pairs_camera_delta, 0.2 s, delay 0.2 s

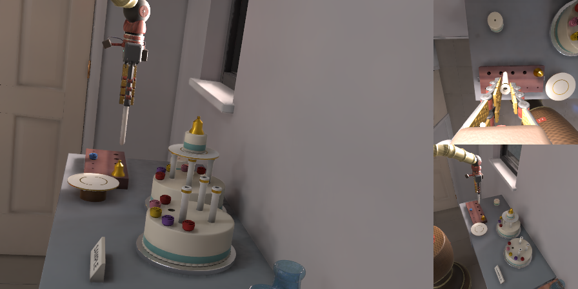R -286 -144 1632, -14 96 22, 24 25 -94, 19. Base. Camera 509, 15 -96 -22

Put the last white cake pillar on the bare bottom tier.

position x=+39 y=+15 z=-93 rotation rx=-0.1 ry=-1.7 rz=-0.3 grip=-8 | base forward=+0 left=+0 turn_left=+0.0
